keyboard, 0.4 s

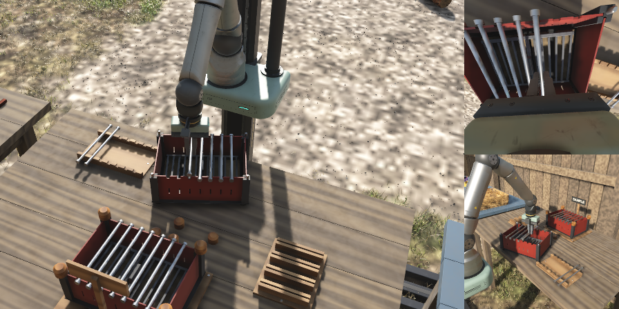R -94 1046 1135, 0 100 0, -100 0 -1, 8. Base. Camera 1189, 2 68 73, 100 -3 0

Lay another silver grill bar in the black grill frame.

> f3 x8
